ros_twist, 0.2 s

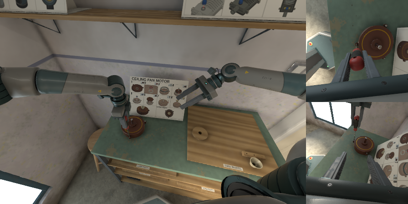R 511 -298 1150, 13 77 -62, 99 -17 0, 60. L 541 9 1044, 0 0 -100, 94 -35 0, 33. Base. Camera 134 -27 1588, 68 -21 -70, -29 -96 0

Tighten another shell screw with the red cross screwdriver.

right_twist: {linear: {x: 0.000, y: 0.000, z: 0.000}, angular: {x: 0.00, y: 0.00, z: 0.00}}
right_gripper: {position: 0.060}
left_twist: {linear: {x: 0.003, y: -0.002, z: 0.035}, angular: {x: 0.01, y: 0.02, z: -0.21}}
left_gripper: {position: 0.023}
cmd_vel: {linear: {x: 0.000, y: 0.000}, angular: {z: 0.00}}
